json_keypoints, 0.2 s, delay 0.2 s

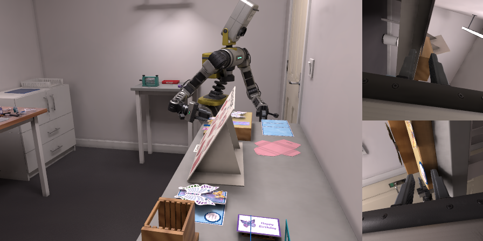R 83 -423 38, 93 26 -26, -25 -7 -96, 32. L 334 -167 -1, 29 -96 0, 0 0 100, 26. Base. Camera 757 -1913 488, -48 83 -28, 87 49 -2
{"right": {"points": [-28.4, -454.4, 70.1, 89.5, -421.0, 63.5, 76.3, -424.5, 13.3]}, "left": {"points": [299.8, -51.6, -1.1, 334.0, -166.5, 22.4, 334.2, -166.6, -24.0]}, "base": [0.0, 0.0, 0.000]}

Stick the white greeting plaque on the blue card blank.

{"right": {"points": [-28.9, -454.6, 70.5, 87.0, -421.7, 56.4, 77.9, -424.3, 21.6]}, "left": {"points": [299.8, -51.6, -1.0, 334.0, -166.6, 22.4, 334.2, -166.6, -23.9]}, "base": [0.1, -0.1, 0.000]}
